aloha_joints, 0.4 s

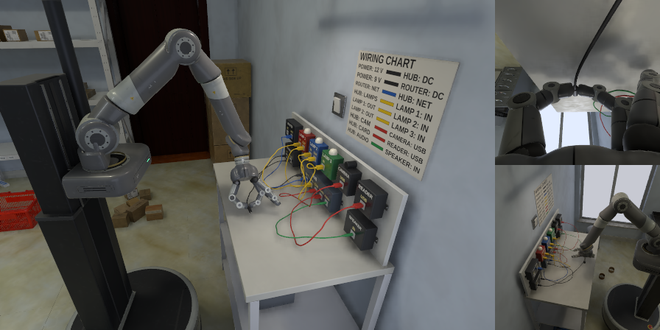R joints -19 44 2 113 -67 46 47, 552 36 30, 14 -48 -86, 98 18 5, 4, tips 0 -18 159, 30 114 166, 0 9 160, -30 109 169. Torso joints 780. Camera 507 -860 671, 4 89 -45, 100 -4 -1
[-0.332, 0.768, 0.029, 1.980, -1.165, 0.799, 0.818, 0.02, 0.000, -0.018, 0.159, 0.030, 0.114, 0.166, 0.000, 0.009, 0.160, -0.030, 0.109, 0.169, 0.780]

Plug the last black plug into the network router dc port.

[-0.319, 0.700, 0.044, 1.992, -1.131, 0.850, 0.735, 0.00, 0.000, -0.010, 0.154, 0.030, 0.102, 0.173, 0.000, -0.002, 0.154, -0.030, 0.097, 0.175, 0.780]
